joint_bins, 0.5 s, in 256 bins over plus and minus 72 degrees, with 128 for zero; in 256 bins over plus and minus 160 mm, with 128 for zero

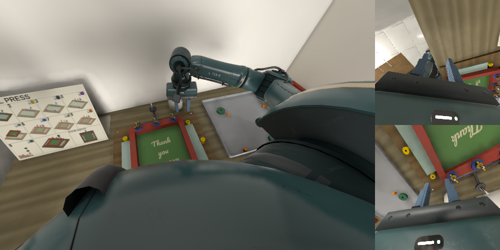R joints 60 47 -60 109 -108 102 81, 438 -220 968, 1 -1 -100, 45 89 0, 36. L joints 88 87 -83 129 -86 95 -92, 318 351 1036, -1 0 -100, 71 -71 -1, 45. Torso joints 445. Base. Head -31 53. Camera 93 -38 1364, 52 -31 -80, -51 -86 0

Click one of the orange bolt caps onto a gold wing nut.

103 173 131 161 129 103 115 84 128 128 128 128 128 128 128 105 128 128 128 128 128 128
